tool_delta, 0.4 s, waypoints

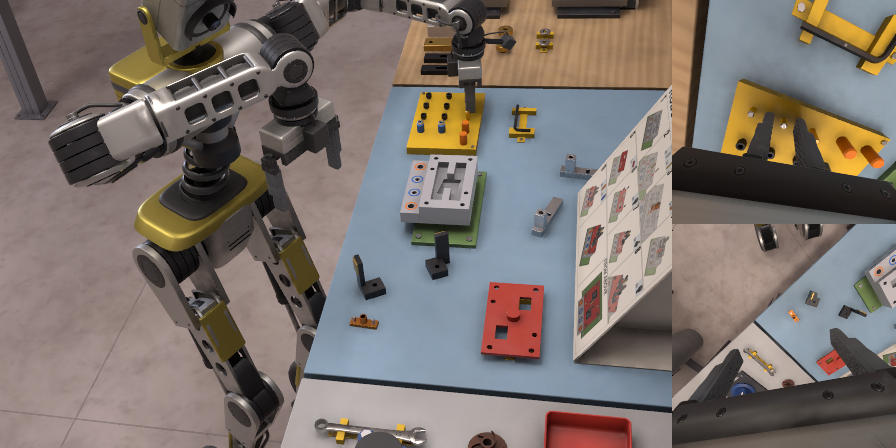R -143 828 1073, 0 100 0, 66 0 75, 110. L 158 1102 1650, 0 100 0, -6 0 -100, 26. Base. Camera 2017, -8 65 76, 99 12 0

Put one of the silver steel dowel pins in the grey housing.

R500500500 L499500500500500500474 B500500500
